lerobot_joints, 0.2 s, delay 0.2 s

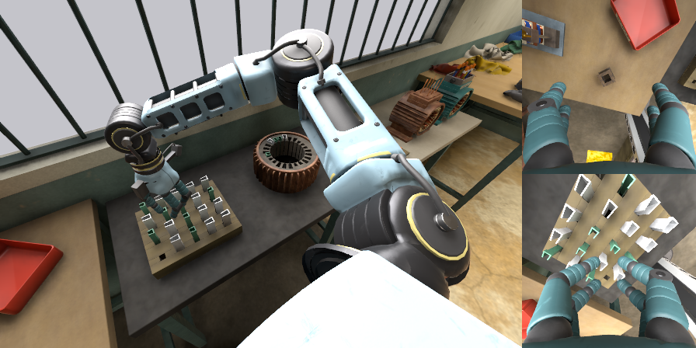R joints 111 37 -117 100 -74 75 34, 476 -150 155, -3 0 -100, -93 -37 2, 23, tips 19 -19 131, 19 20 132, -19 20 131, -19 -20 131. L joints 118 52 -107 87 -73 97 -57, 511 295 287, 0 0 -100, 0 -100 0, 112, tips 19 66 131, 19 -66 131, -19 -66 131, -19 66 131. Torso joints 652. Base. Head -49 46. Camera 107 -60 592, 45 -52 -72, -75 -66 0
{"right_j1.pos": 111.1, "right_j2.pos": 37.1, "right_j3.pos": -116.8, "right_j4.pos": 99.5, "right_j5.pos": -74.0, "right_j6.pos": 74.9, "right_j7.pos": 34.4, "right_grip.pos": 20, "right_thumb_x.pos": 18.6, "right_thumb_y.pos": -19.3, "right_thumb_z.pos": 130.9, "right_index_x.pos": 18.6, "right_index_y.pos": 19.7, "right_index_z.pos": 131.5, "right_middle_x.pos": -18.6, "right_middle_y.pos": 19.7, "right_middle_z.pos": 130.9, "right_ring_x.pos": -18.6, "right_ring_y.pos": -19.6, "right_ring_z.pos": 131.1, "left_j1.pos": 118.4, "left_j2.pos": 52.1, "left_j3.pos": -106.7, "left_j4.pos": 86.6, "left_j5.pos": -73.3, "left_j6.pos": 97.1, "left_j7.pos": -57.0, "left_grip.pos": 100, "left_thumb_x.pos": 18.6, "left_thumb_y.pos": 66.1, "left_thumb_z.pos": 131.0, "left_index_x.pos": 18.6, "left_index_y.pos": -66.1, "left_index_z.pos": 131.0, "left_middle_x.pos": -18.6, "left_middle_y.pos": -66.1, "left_middle_z.pos": 131.0, "left_ring_x.pos": -18.6, "left_ring_y.pos": 66.1, "left_ring_z.pos": 131.0, "t1.pos": 651.6, "forward.pos": 0.0, "left.pos": 0.0, "turn_left.pos": 0.0, "pan.pos": -48.9, "tilt.pos": 46.3}

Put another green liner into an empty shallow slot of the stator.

{"right_j1.pos": 109.5, "right_j2.pos": 21.1, "right_j3.pos": -117.0, "right_j4.pos": 88.1, "right_j5.pos": -70.2, "right_j6.pos": 71.8, "right_j7.pos": 72.7, "right_grip.pos": 20, "right_thumb_x.pos": 18.6, "right_thumb_y.pos": -19.4, "right_thumb_z.pos": 131.3, "right_index_x.pos": 18.6, "right_index_y.pos": 19.3, "right_index_z.pos": 131.4, "right_middle_x.pos": -18.6, "right_middle_y.pos": 19.8, "right_middle_z.pos": 131.2, "right_ring_x.pos": -18.6, "right_ring_y.pos": -19.3, "right_ring_z.pos": 131.2, "left_j1.pos": 118.5, "left_j2.pos": 52.1, "left_j3.pos": -106.7, "left_j4.pos": 86.6, "left_j5.pos": -73.2, "left_j6.pos": 97.2, "left_j7.pos": -57.0, "left_grip.pos": 100, "left_thumb_x.pos": 18.6, "left_thumb_y.pos": 66.1, "left_thumb_z.pos": 131.0, "left_index_x.pos": 18.6, "left_index_y.pos": -66.1, "left_index_z.pos": 131.0, "left_middle_x.pos": -18.6, "left_middle_y.pos": -66.1, "left_middle_z.pos": 131.0, "left_ring_x.pos": -18.6, "left_ring_y.pos": 66.1, "left_ring_z.pos": 131.0, "t1.pos": 650.8, "forward.pos": 0.1, "left.pos": 0.1, "turn_left.pos": 0.0, "pan.pos": -48.7, "tilt.pos": 46.3}
